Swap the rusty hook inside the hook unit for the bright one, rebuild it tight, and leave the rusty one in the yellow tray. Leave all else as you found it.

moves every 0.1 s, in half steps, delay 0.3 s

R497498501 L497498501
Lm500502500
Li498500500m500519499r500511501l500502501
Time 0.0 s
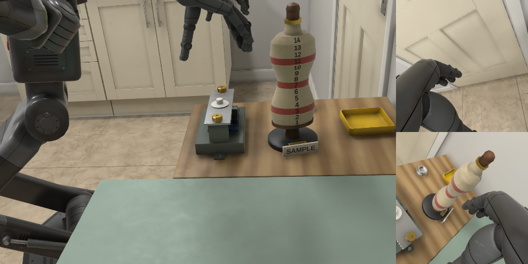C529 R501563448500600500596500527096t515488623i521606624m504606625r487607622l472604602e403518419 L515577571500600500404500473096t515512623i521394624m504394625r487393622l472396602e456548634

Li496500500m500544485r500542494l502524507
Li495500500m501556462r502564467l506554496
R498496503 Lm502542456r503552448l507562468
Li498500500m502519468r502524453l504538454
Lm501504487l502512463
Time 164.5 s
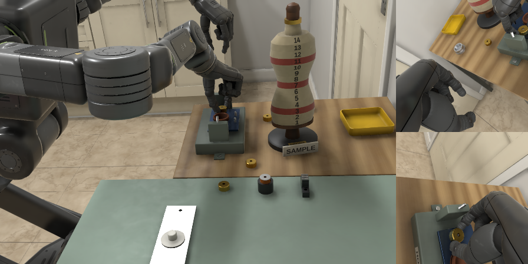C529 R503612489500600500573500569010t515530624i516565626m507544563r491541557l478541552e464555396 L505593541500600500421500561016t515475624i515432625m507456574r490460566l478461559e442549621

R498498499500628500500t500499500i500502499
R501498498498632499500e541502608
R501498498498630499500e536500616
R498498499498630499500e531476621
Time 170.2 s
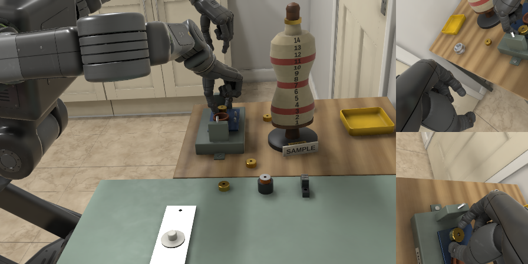C529 R503613489499600500583501556013t516527624i516567626m507544569r491540561l479540555e466543401 L505593542500600500421500561016t515475624i515432625m507456574r490460566l478461559e442549621

R500496500498630499500m500500502r500500502
R498498499498630499500r500500502l500500502e526520613
R497498498498630499500m499500502r500500502e518506612
R497498498497608501500t500505500i500494500m499499503r500500502l501499502e509490592
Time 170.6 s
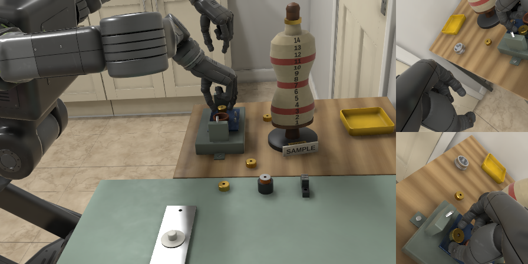C529 R503613489500600500599501483013t516527624i516567626m507544570r490540563l478540557e472546418 L505593542500600500421500561016t515475624i515432625m507456574r490460566l478461559e442549621

R497496498497572501500
Rt500505500i500494500m500500502e502510523
R498498496500502500500t500503499i500495499
R498500496502464501500t501508498i501490497m500500498r500501499l500500499
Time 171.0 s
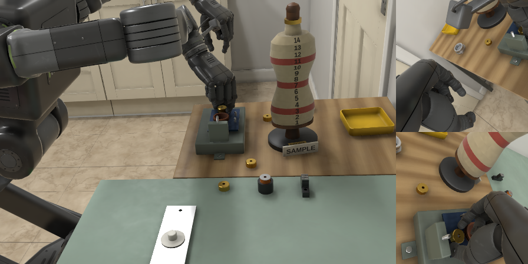C529 R503612489500600500559500420010t515529625i516565626m506543573r490540565l479539559e474547435 L505593542500600500421500561016t515475624i515432625m507456574r490460566l478461559e442549621

R499498497502420501500t502514496i502486495m500500497r500500497l500500497
R498498499500388500500t502516495i503485495m500500497
R498498499501372498500t501517495i503485495m500500497r500500497
R497498498501372498500m500500497r500500497l501501498e473482392
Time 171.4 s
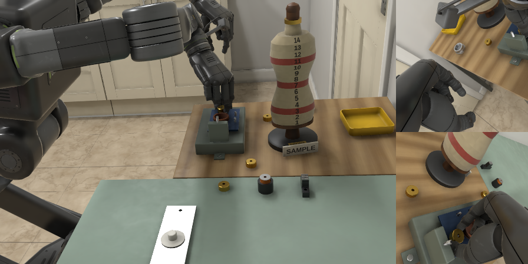C529 R503613489500600500563500423008t515530625i515562626m506544573r490540565l479539559e474547431 L505593542500600500421500561016t515475624i515432625m507456574r490460566l478461559e442549621

R497498498502370501500t500515495m500500497l501501498
R497498498500374500500m500500497r500500497l501501498e462490401
R497498498502382501500m500500497r500500497l500500498
R497498498502396501500t500511497i501489496m500500498r500500498
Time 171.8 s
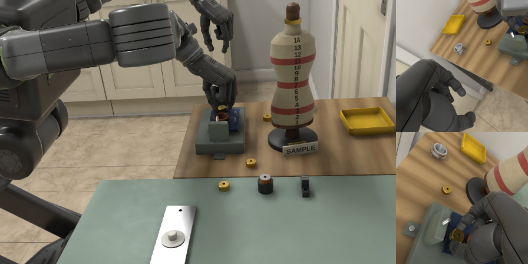C529 R503613489500600500600500492007t516530624i516562626m506544570r490540561l479540555e470543412 L505593541500600500421500561016t515475624i515432625m507456574r490460566l478461559e442549621

R498498499502426501500t500503499i500496499m500500501r500500501l500500501
R498498499503458499500t500499500i500499500m500500502e491490485
R498498499502490501500t500498500i501500500
R498498499500518500500t500498500i500501500e504504505
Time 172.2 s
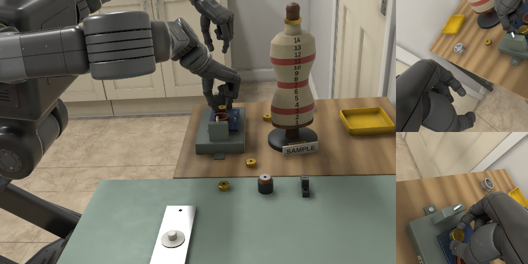C529 R503613489500600499579501561007t515531624i516564626m506544566r491540559l479540553e464543399 L505593542500600500421500561016t515475624i515432625m507456574r490460566l478461559e442549621

R498498499499556502500t500497500i500502499
R498498499500590500500t500497500
R498496499501612498500t500499500i500502500
R497498501499622497500i500501500
